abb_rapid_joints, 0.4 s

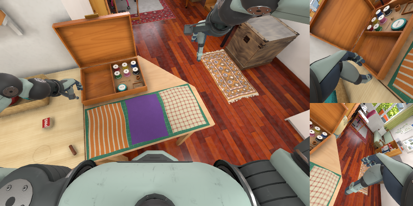R joints 151 30 58 112 65 -12 -12, 489 -144 1067, 0 0 -100, 100 0 0, 81, tips 13 -10 103, 18 89 104, 3 90 105, -11 90 102. L joints 88 87 93 122 60 20 -60, 444 372 849, 0 0 -100, -100 -1 0, 37, tips 13 -15 104, 20 -64 105, 5 -65 105, -8 -34 56. Torso joints 650. Base. Head 0 62. Camera 117 1 1363, 47 0 -88, 0 -100 0
T_ROB_R: MoveAbsJ [151.1,30.4,57.9,111.8,64.6,-12.2,-11.7], vmax, fine, tool0;
T_ROB_R: g_MoveTo 80.6;
T_ROB_R: Set_thumb [12.5,-10.3,103.3];
T_ROB_R: Set_index [17.8,89.0,104.3];
T_ROB_R: Set_middle [3.3,89.6,105.3];
T_ROB_R: Set_ring [-10.5,89.9,102.2];
T_ROB_L: MoveAbsJ [88.2,87.0,93.4,121.7,59.8,19.8,-59.9], vmax, fine, tool0;
T_ROB_L: g_MoveTo 37.5;
T_ROB_L: Set_thumb [12.8,-14.9,104.2];
T_ROB_L: Set_index [19.9,-64.4,105.3];
T_ROB_L: Set_middle [5.1,-65.4,105.3];
T_ROB_L: Set_ring [-8.3,-33.9,55.5];
Set_torso [649.6];
Set_base [0.0,0.0,0.0];
Set_head [-0.1,62.1];

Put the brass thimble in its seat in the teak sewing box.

T_ROB_R: MoveAbsJ [151.0,30.5,57.9,111.8,64.6,-12.1,-11.7], vmax, fine, tool0;
T_ROB_L: MoveAbsJ [84.7,100.0,96.1,121.5,59.5,20.0,-58.6], vmax, fine, tool0;
T_ROB_L: g_MoveTo 38.1;
T_ROB_L: Set_thumb [12.9,-13.6,104.1];
T_ROB_L: Set_index [20.0,-64.9,105.3];
T_ROB_L: Set_middle [5.0,-64.7,105.3];
T_ROB_L: Set_ring [-7.8,-33.9,55.6];
